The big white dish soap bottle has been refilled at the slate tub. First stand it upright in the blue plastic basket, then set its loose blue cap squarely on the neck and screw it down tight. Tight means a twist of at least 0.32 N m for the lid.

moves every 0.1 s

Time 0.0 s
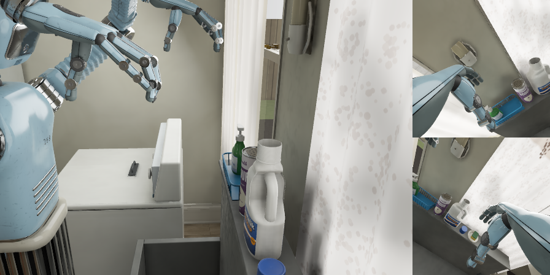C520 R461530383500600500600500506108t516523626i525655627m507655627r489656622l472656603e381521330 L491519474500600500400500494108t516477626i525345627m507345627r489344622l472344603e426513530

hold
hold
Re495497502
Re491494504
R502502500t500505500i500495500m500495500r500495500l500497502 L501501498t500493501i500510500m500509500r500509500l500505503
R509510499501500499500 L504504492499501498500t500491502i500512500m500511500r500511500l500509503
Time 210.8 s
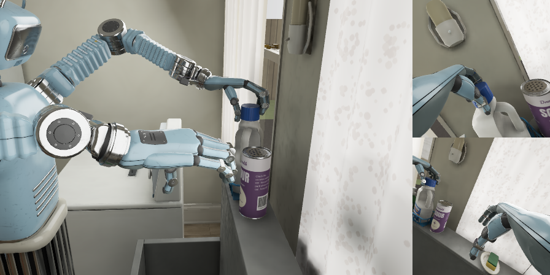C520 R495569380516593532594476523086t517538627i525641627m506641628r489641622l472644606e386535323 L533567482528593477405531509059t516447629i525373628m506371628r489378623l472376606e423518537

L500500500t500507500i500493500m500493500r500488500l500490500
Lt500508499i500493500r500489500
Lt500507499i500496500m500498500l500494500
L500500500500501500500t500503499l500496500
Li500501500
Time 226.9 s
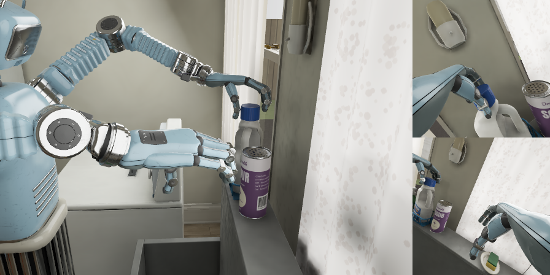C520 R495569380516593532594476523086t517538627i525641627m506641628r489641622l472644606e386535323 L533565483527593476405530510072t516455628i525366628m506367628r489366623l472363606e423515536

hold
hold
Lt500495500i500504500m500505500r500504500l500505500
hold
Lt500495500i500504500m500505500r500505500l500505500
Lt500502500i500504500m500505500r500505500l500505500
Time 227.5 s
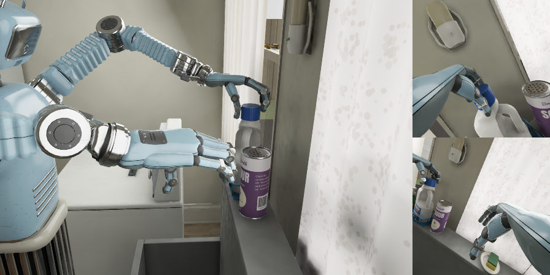C520 R495569380516593532594476523086t517538627i525641627m506641628r489641622l472644606e386535323 L533565483527593476405530510063t516450628i525370628m506372628r489371623l472369606e423515536

Li500504500m500505500r500505500l500505500
Li500505500m500500499r500505500l500505500
Li500505500m500498500r500505500l500505500
Li500505500r500505500l500505500
Lt500495501i499502500m500503500r500502500l500502500
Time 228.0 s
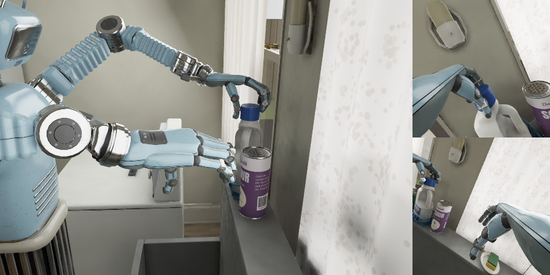C520 R495569380516593532594476523086t517538627i525641627m506641628r489641622l472644606e386535323 L533565483527593476405530510063t516454628i525376628m506372627r489379623l472377606e423515536

Lt500488501i499506500m500506500
Lt500482500i499510499m500508499
Li499511499
Lt501486499i499513499m500508499r500502500l500501500
L500500501
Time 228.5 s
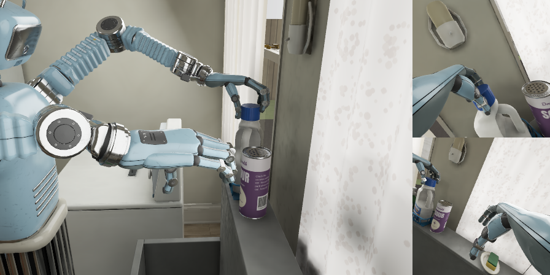C520 R495569380516593532594476523086t517538627i525641627m506641628r489641622l472644606e386535323 L533565483527593476405530510055t516447628i525375628m506375627r489380623l472377606e423515536

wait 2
Lt500493500i499508500m500505500
Lt500499500i500501500m500501500
Lt500502500i500498500m500498500r500498500l500498500
Lt500504500i500496500m500496500r500495500l500495500
Lt500506500i500493500m500493500r500488500l500490500
Lt500507500i500492500m500493500r500487500l500488500
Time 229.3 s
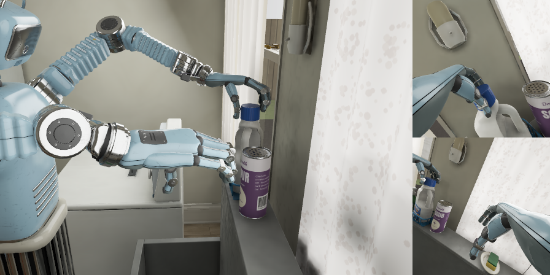C520 R495569380516593532594476523086t517538627i525641627m506641628r489641622l472644606e386535323 L533565483527593476405530510068t516453628i525369628m506369628r489372623l472370607e423515536

Lt500506499i500496500m500496500
Lt500501500
Lt500499500
L499500500500500499500t500498500l501499500
hold
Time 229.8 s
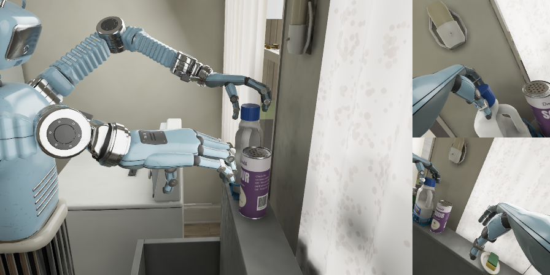C520 R495569380516593532594476523086t517538627i525641627m506641628r489641622l472644606e386535323 L533566483528593476405531510073t516455628i525366628m506366628r489366623l472363606e423516536

hold
hold
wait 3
L500501500
hold
hold
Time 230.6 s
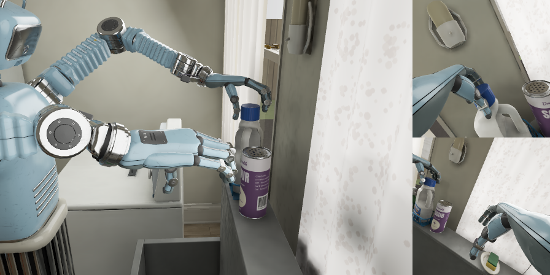C520 R495569380516593532594476523086t517538627i525641627m506641628r489641622l472644606e386535323 L533566483528593476405531510072t516455628i525366628m506366628r489366623l473363606e423516536

hold
Lt500496500i500504500m500505500r500504500l500504500
hold
Lt500496500i500504500m500505500r500505500l500504500
Lt500502500i500504500m500505500r500505500l500504500
L500499500i500504500m500505500r500505500l500504500
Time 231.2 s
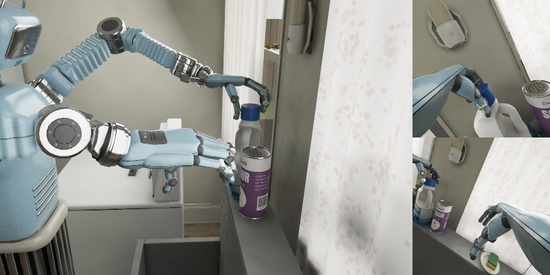C520 R495569380516593532594476523086t517538627i525641627m506641628r489641622l472644606e386535323 L533566483528593476405531510064t516453628i525372628m506373627r489373623l473369607e423516536

Li500504500m500505500r500505500l500504500
Li500504500m500505500r500505500l500504500
Li500505500m500499500r500505500l500504500
L499500500r500505500l500504500
Lt500498500i500501499m500501499r500503500l500504500
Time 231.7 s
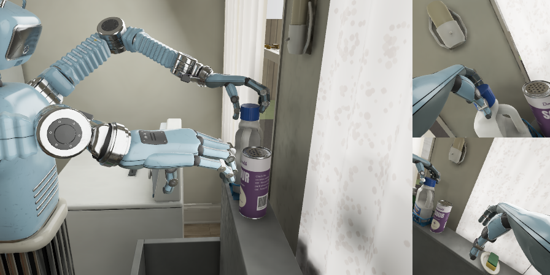C520 R496569380516593532594476523086t517538627i525641627m506641628r489641622l472644606e386535323 L533566483528593476405531510063t516455628i525377628m506375628r489380623l473376606e423516536

Lt500491500i499505499m500505499
Lt500485500i499509499m500507499
Lt501484501i499511500m500507500l500501500
Lt501484500i499514499m500509499r500502500l500503500
Lm500510499
L500500500
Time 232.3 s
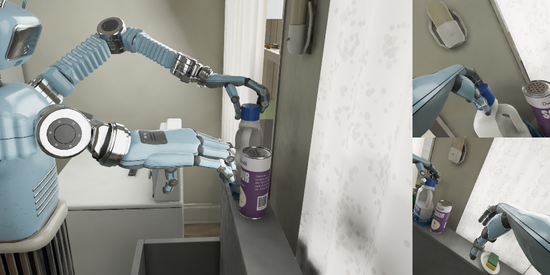C520 R495569380516593532594476523086t517538627i525641627m506641628r489641622l472644606e386535323 L533566483528593476405531510056t516448629i525376627m506376627r489382623l473380606e423517537

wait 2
Lt500493500i499508500m500506500
Lt500499500i500501500m500501500
Lt500502500i500498500m500498500r500498500l500498500
Lt500504500i500496500m500496500r500495500l500495500
Lt500506500i500491500m500491500r500488500l500489500
Lt500507499i500491500m500492500r500485500l500486500
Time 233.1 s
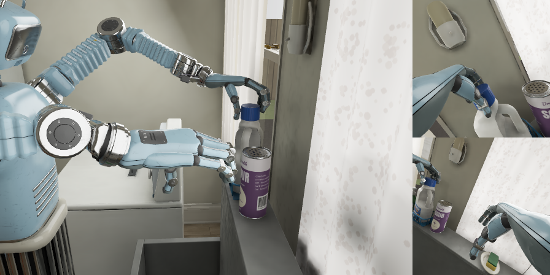C520 R495569380516593532594476523086t517538627i525641627m506641628r489641622l472644606e386535323 L533566483528593476405531510066t516453628i525371628m506371628r489377623l472375607e423516536

Li500495500m500495500
Lt500500499m500499500l500494499
L499499500t500498500i500501500
hold
L499498500
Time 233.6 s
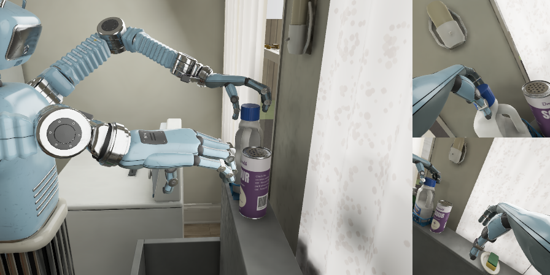C520 R495569380516593532594476523086t517538627i525641627m506641628r489641622l472644606e386535323 L533566483528593476405531510073t516456628i525366628m506366628r489366623l472363606e423516536

hold
hold
hold
Lt500495500i500505500m500505500r500504500l500506500
hold
Lt500495500i500505500m500505500r500505500l500505500
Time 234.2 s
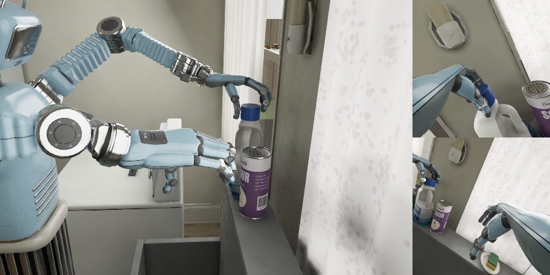C520 R495569380516593532594476523086t517538627i525641627m506641628r489641622l472644606e386535323 L533565483528593476405531510065t516452628i525371628m506370628r489369623l472369606e423516536

Lt500501500i500505500m500505500r500505500l500505500
Li500505500m500505500r500505500l500505500
Li500505500m500505500r500505500l500505500
Lt500497500i500501500m500500499r500505500
Lt500490501i499504500m500501500
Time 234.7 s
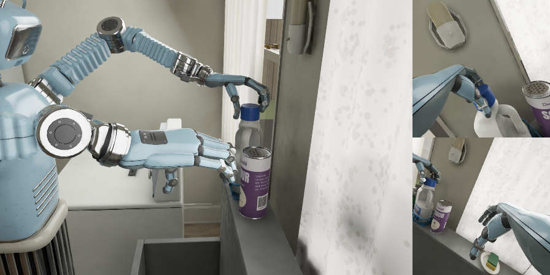C520 R496569380516593532594476523086t517538627i525641627m506641628r489641622l472644606e386535323 L533565483528593476405531510061t516452628i525375628m506374627r489377623l472375606e423516536

Lt500483500i499508499m500503499
Lt501483500i499511500m500506500
Lt501485499i499513499m500508499r500502500l500502500
L500500501t501486499i499514499m500509499
hold
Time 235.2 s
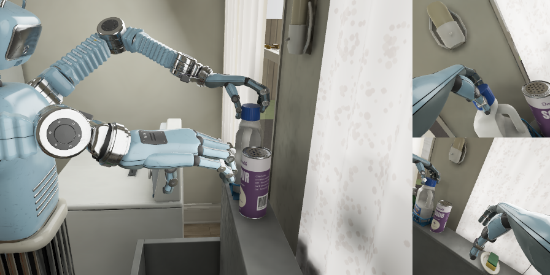C520 R495569380516593532594476523086t517538627i525641627m506641628r489641622l472644606e386535323 L533566483528593476405531510055t516446628i525375627m506374627r489380623l472377606e423516537

hold
Lt500493500i499508500m500505500
Lt500499500i500501500m500501500
Lt500502500i500498500m500498500r500498500l500498500
Lt500504500i500496500m500496500r500495500l500495500
Lt500506500i500493500m500493500r500488500l500490500
Lt500507500i500493500r500488500l501492500
Lt500506499i500496500m500497500l501495500
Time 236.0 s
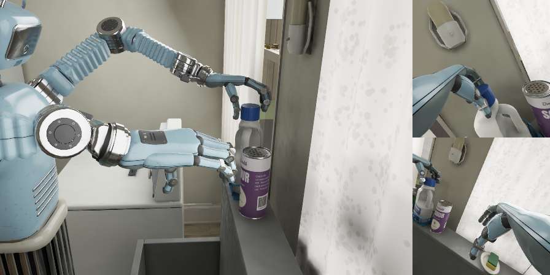C520 R495569380516593532594476523086t517538627i525641627m506641628r489641622l472644606e386535323 L533566483528593476405531510072t516455628i525366628m506366628r489368623l473367606e423516536

Lt500503500l500495500
Lt500500499i500501500
Lt500499500
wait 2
Lt500495500i500504500m500505500r500504500l500505500
hold
Li500505500m500505500r500505500l500505500
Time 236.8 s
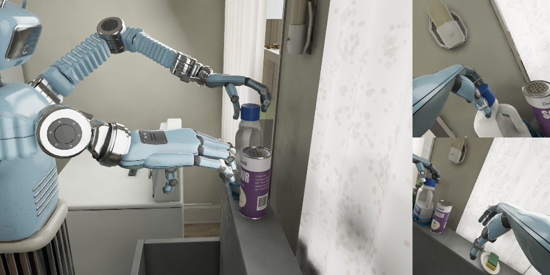C520 R495569380516593532594476523086t517538627i525641627m506641628r489641622l472644606e386535323 L533566483528593476405531510066t516452628i525370628m506370627r489369623l472367606e423516536

Lt500501500i500505500m500505500r500505500l500505500
Li500505500m500505500r500505500l500505500
Li500505500m500505500r500505500l500505500
Lt500497500i500501500m501500500r500505500l500504500
Lt500490501i499504500m500501500
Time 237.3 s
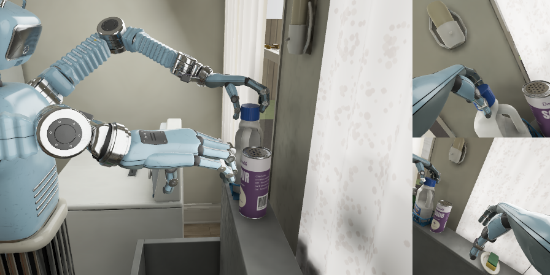C520 R496569380516593532594476523086t517538627i525641627m506641628r489641622l472644606e386535323 L533566483528593476405531510062t516453628i525375628m506375628r489376623l472375606e423516536

Lt500484500i499508499m500503499
Lt501483500i499511499m500506499
Lt501485499i499513499m500508499r500502500l500501500
Lt501486499i499514499m500509499l500502500
hold
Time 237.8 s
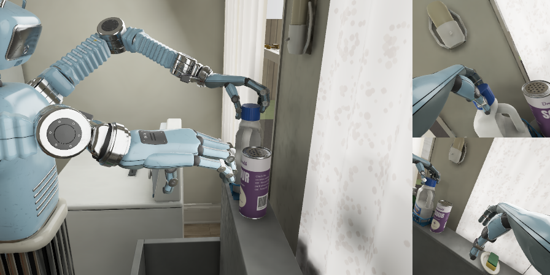C520 R495569380516593532594476523086t517538627i525641627m506641628r489641622l472644606e386535323 L533566483528593476405531510056t516446628i525375627m506374627r489380623l472377606e423516537

L499500500
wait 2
Lt501489500i499511500m500507500
Lt500496500i500504500m500503500
Lt500501500i500499500m500499500r500499500l500499500
Lt500503500i500497500m500497500r500497500l500497500
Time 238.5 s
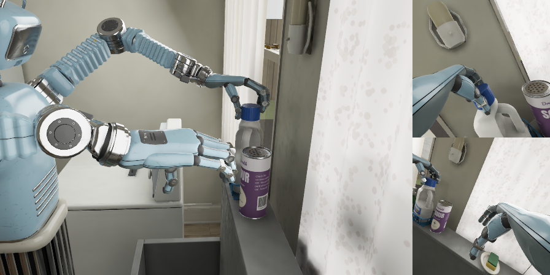C520 R495569380516593532594476523086t517538627i525641627m506641628r489641622l472644606e386535323 L533566483528593476405531510058t516447628i525374628m506373628r489380623l472377606e423517537

L500500500t500505500i500495500m500495500r500494500l500494500
Lt500507500i500493500m500494500r500487500l500488500
Lt500507499i500495500
Lm500498500l500493500
Lt500501500i499500500
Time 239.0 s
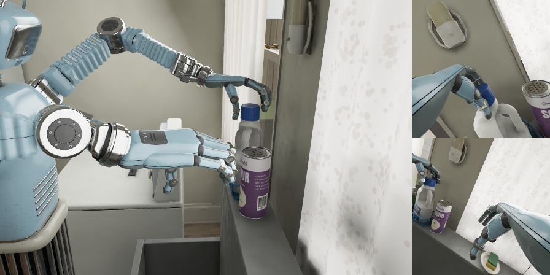C520 R496569380516593532594476523086t517538627i525641627m506641628r489641622l472644606e386535323 L533566483528593476405531510073t516456628i525366628m506366628r489366623l472364606e423516537

L500499500t500499500
L500498501
hold
L500499500
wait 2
Lt500495500i500504500m500504500r500504500l500505500
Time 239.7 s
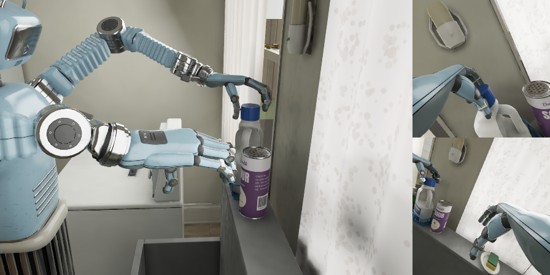C520 R495569380516593532594476523086t517538627i525641627m506641628r489641622l472644606e386535323 L533565483528593476405531510072t516455628i525366628m506367628r489366623l472364606e423516536

Lm500505500
Lt500495500i500505500m500505500r500505500l500505500
Lt500502500i500505500m500505500r500505500l500505500
Li500505500m500505500r500505500l500505500
Li500505500m500505500r500505500l500505500
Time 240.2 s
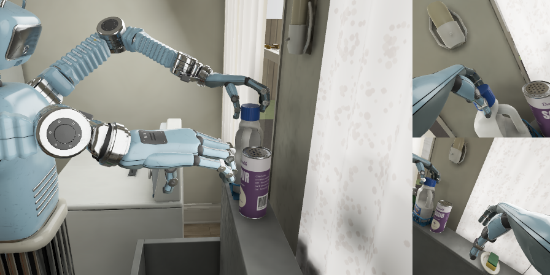C520 R495569380516593532594476523086t517538627i525641627m506641628r489641622l472644606e386535323 L533565483528593476405531510063t516454628i524374628m506375628r489374623l472373606e423516536

Li500505500m500505500r500505500l500505500
Lt500497501i500501500m500500499l500503500
Lt500490501i500504500m500501500
Lt501483500i500508499m500503499
Lt501483499i499510499m500506499
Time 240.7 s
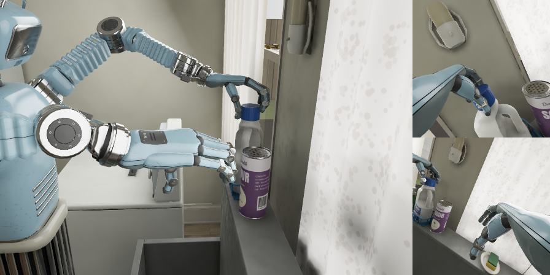C520 R495569380516593532594476523086t517538627i525641627m506641628r489641622l472644606e386535323 L533566483528593476405531510057t516448628i525375627m506375627r489378623l472376606e423516536

Li499512499m500508499r499502500l500501500
L500500500t500486499i499514499m500510499r499503500l500502500
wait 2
Lt500493500i499508500m500505500
Lt500499500i500501500m500501500r500499500l500499500
Lt500502500i500498500m500498500r500497500l500497500
L500500501t500504500i500496500m500496500r500495500l500495500
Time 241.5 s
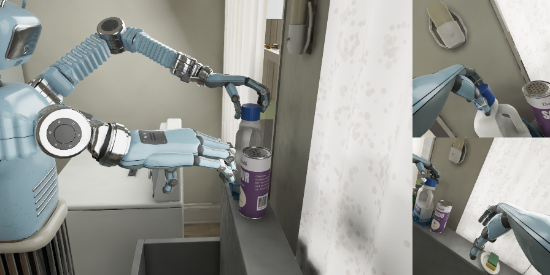C520 R495569380516593532594476523086t517538627i525641627m506641628r489641622l472644606e386535323 L533566483528593476405531510060t516450628i525373627m506373627r488379623l472376606e423516536

Lt500506500i500493500m500493500r500488500l500490500
Lt500507500i500493500m500494500r500488500l501492500
Lt500506500i500496500l501494500
Lt500502500m500499500l500495500
Lt500499500i500501500l500496500
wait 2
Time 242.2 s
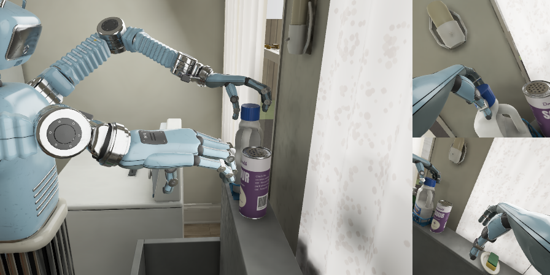C520 R495569380516593532594476523086t517538627i525641627m506641628r489641622l472644606e386535323 L533566483528593476405531510073t516456628i525367628m507366628r488367623l472363606e423516536

hold
Lt500497500i500505500m500505500r501504500l500504500
Ll500505500
Lt500497500i500505500m500505500r500505500
Lt500497500i500505500m500505500r500505500l500504500
Lt500502500i500505500m500505500r500505500l500505500
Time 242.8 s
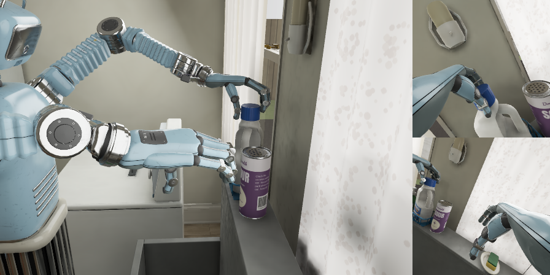C520 R495569380516593532594476523086t517538627i525641627m506641628r489641622l472644606e386535323 L533566483528593476405531510062t516452628i525374627m506374627r489373623l472370606e423516536

Li500505500m500505500r500505500
Li500499500m500500499r500505500l500505500
Lt500494500i499502500m500500499r500504500l500504500
Lt500487501i499506500m500502500
Lt500482500i499512499m500506500
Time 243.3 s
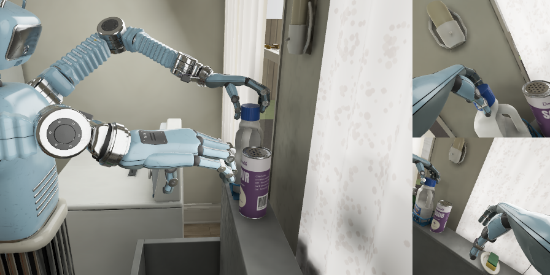C520 R495569380516593532594476523086t517538627i525641627m506641628r489641622l472644606e386535323 L533566483528593476405531510058t516449629i525376628m506375627r489379623l472376606e423516536

Lm500507500l500501500
Lt501487499i499513499m500508499r500502500l500502500
Li499514499m500509499
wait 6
Lt500493500i499507500m500505500
Lt500499500i500501500m500501500
Lt500502500i500498500m500498500r500498500l500498500
Lt500504500i500496500m500496500r500495500l500495500
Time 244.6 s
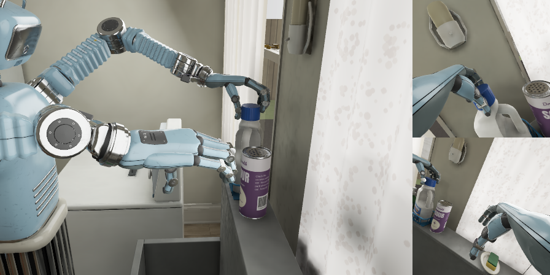C520 R495569380516593532594476523086t517538627i525641627m506641628r489641622l472644606e386535323 L533566483528593476405531510059t516450628i525375628m506374628r489381623l472378606e423516536

Lt500506500i500492500m500492500r500488500l500490500
Lt500507500i500492500m500493500r500487500l500488500
Lt500506499i500495500
Lt500500499i500499499
hold
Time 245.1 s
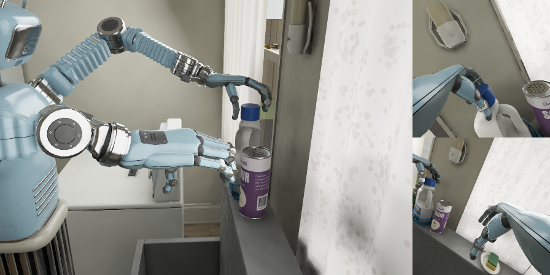C520 R496569380516593532594476523086t517538627i525641627m506641628r489641622l472644606e386535323 L533566483528593476405531510075t516458628i525366628m507366628r489366623l472364607e423516536

Li500501500l500499500
hold
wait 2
Lt500495500i500505500m500505500r500504500l500504500
hold
Lt501500500i500505500m500505500r500504500l500504500
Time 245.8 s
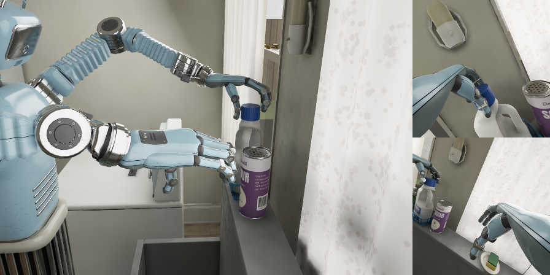C520 R495569380516593532594476523086t517538627i525641627m506641628r489641622l472644606e386535323 L533566483528593476405531510065t516452628i525371627m507370627r489369623l472366607e423516536

Lt500502500i500505500m500505500r500505500l500504500
Li500505500m500505500l500504500
Li500505500m500505500r500505500l500504500
Li500499500m500505500r500505500l500504500
Lt500497500i500501500m500500499r500506500l500506500
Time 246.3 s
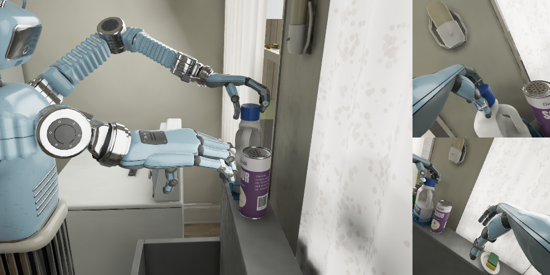C520 R496569380516593532594476523086t517538627i525641627m506641628r489641622l472644606e386535323 L533566483528593476405531510062t516454628i525376628m506376628r489376623l472372606e423516536

Lt500490501i499506500m500502500
Lt500484500i499511499m500504499
Lt500483500i499512499m500506499
Lt501485500i499513499m500508499r500502500l500502500
Li499514499m500509499
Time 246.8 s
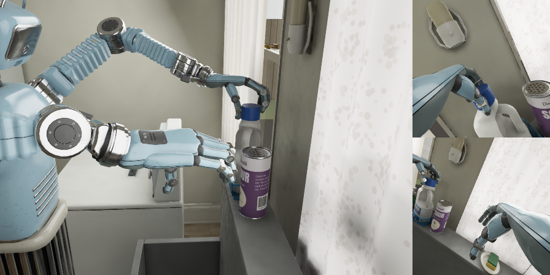C520 R495569380516593532594476523086t517538627i525641627m506641628r489641622l472644606e386535323 L533566483528593476405531510055t516447629i525376627m506375627r489381623l472378606e423516536

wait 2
Lt500493500i499508500m500505500
Lt500499500i500501500m500501500
Lt500502500i500498500m500498500r500498500l500498500
Lt500503500i500496500m500496500r500495500l500495500
Lt500506500i500492500m500492500r500488500l500490500
Lt500507499i500492500m500493500r500486500l500487500
Lt500507499i500495500
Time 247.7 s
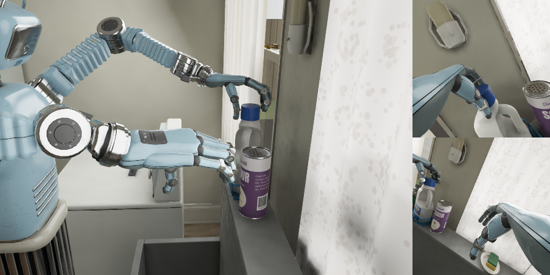C520 R495569380516593532594476523086t517538627i525641627m506641628r489641622l472644606e386535323 L533566483528593476405531510072t516456628i525367628m507367628r489368623l472366607e423516536

Lt500501499i500499500m500499500
hold
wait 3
Lt500495500i499504500m500505500r500504500l501504500
hold
Lt500495500i500504500m500505500r500504500l500504500
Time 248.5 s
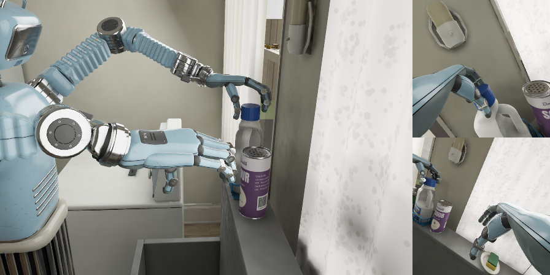C520 R495569380516593532594476523086t517538627i525641627m506641628r489641622l472644606e386535323 L533566483528593476405531510066t516452628i525369628m507370628r489369623l473367607e423516536

Lt500502500i500504500m500505500r500505500l500504500
L500500501i500504500m500505500l500504500
Li500505500m500505500r500505500l500504499
Li500505500m500499500r500505500l500504500
Li500505500r500505500l500505500
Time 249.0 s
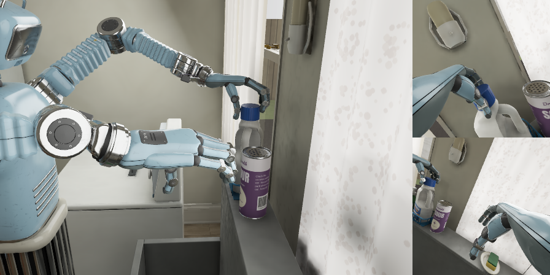C520 R495569380516593532594476523086t517538627i525641627m506641628r489641622l472644606e386535323 L533566483528593476405531510063t516454628i525375628m506375628r489376623l472373606e423516536

Lt500497501i500501500m500501500r500504500
L499500500t500490501i500504500m500505500
Lt500484500i499509499m500507499
Lt500484500i499511499m500507499
Lt500486500i499513499m500508499r500502500l500502500
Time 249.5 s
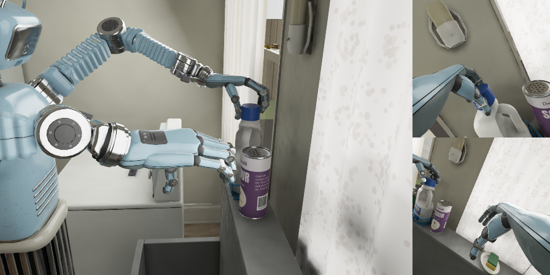C520 R495569380516593532594476523086t517538627i525641627m506641628r489641622l472644606e386535323 L533566483528593476405531510056t516448629i525376628m506375628r489379623l472377606e423516536

L500500500t501486499i499514499m500509499
hold
Ll500501500
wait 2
Lt500493500i499508500m500505500
Lt500499500i500501500m500501500
Lt500502500i500498500m500498500r500498500l500498500
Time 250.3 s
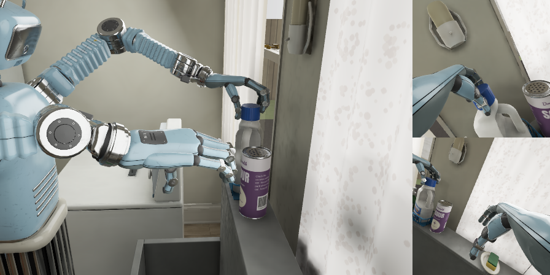C520 R495569380516593532594476523086t517538627i525641627m506641628r489641622l472644606e386535323 L533566483528593476405531510058t516449628i525375628m506374628r489381623l472379606e423517537

Lt500504500i500496500m500496500r500495500l500495500
Lt500506500i500492500m500492500r500488500l500490500
Lt500507500i500492500r500487500l500487500
Lt500506499i500496499m500496499l500490500
Lt500501499
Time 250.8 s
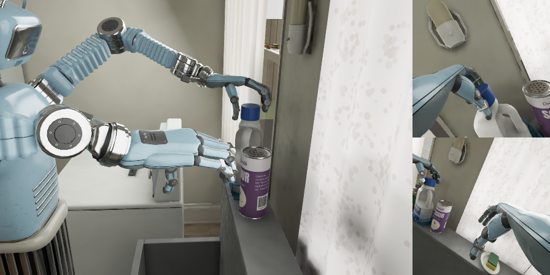C520 R495569380516593532594476523086t517538627i525641627m506641628r489641622l472644606e386535323 L533566483528593476405531510074t516457628i525367627m507367627r489366623l472364607e423516536

Li500501500
Lt500498500
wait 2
Lt500495500i500505500m500505500r500504500l500504500
hold
Lt500495500i500505500m500505500r500504500l500504500
Lt500502500i500505500m500505500r500505500l500504500
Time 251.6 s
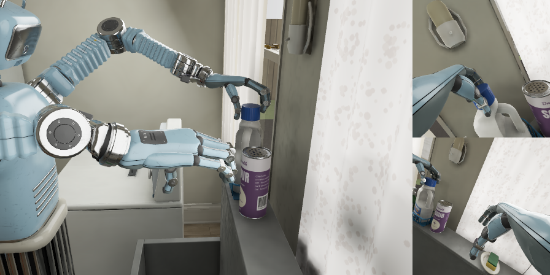C520 R495569380516593532594476523086t517538627i525641627m506641628r489641622l472644606e386535323 L533566483528593476405531510062t516451628i525372628m507372627r489371623l472368607e423517536

Li500505500m500505500l500504500
Li499500500m500505500r500505500l500504500
Lt500497500i500501500m500500501r500505500l500506500
Lt500489501i500505500m500501500
Lt500483500i499510499m500503499
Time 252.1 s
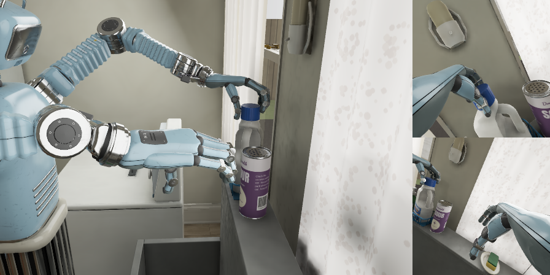C520 R495569380516593532594476523086t517538627i525641627m507641628r489641622l472644606e386535323 L533566483528593476405531510059t516450628i525375628m506374628r489378623l472376607e423516536

Lt501483500i499511499m500506499
Lt501485499i499513499m500508499r500502500l500501500
L500500501t501486499i499514499m500509499
Ll500501500
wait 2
Lt500493500i499508500m500505500
Lt500499500i500501500m500501500
Lt500502500i500498500m500498500r500498500l500498500
Lt500504500i500496500m500496500r500495500l500495500
